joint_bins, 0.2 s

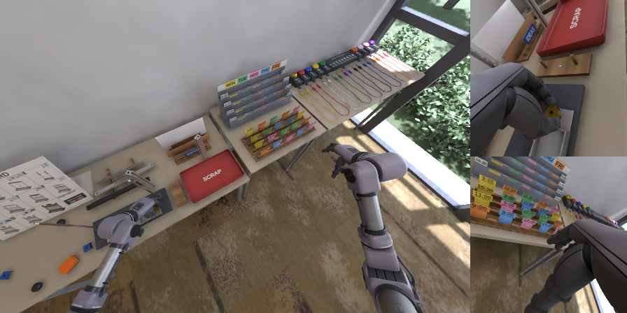R joints 8 35 117 30 -84 15, 500 -399 286, 0 0 -100, 100 0 0, 96, tips 15 -12 123, 26 105 124, 5 106 125, -16 106 122, -40 102 103. L joints -25 35 104 41 -41 -15, 345 409 47, 0 1 -100, -95 32 0, 18, tips 15 -30 124, 22 -64 125, 5 -63 125, -12 -43 56, -28 -40 51. Torso joints 532. Base. Head 0 63. Camera 223 0 885, 45 0 -89, 0 -100 0

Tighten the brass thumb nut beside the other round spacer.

128 128 128 128 128 128 255 128 128 128 128 128 128 128 128 128 128 128 128 128 128 128 126 123 130 109 130 150 50 128 135 130 128 125 129 128 124 129 128 128 128 128 128 128 128 128 128 128 128 128
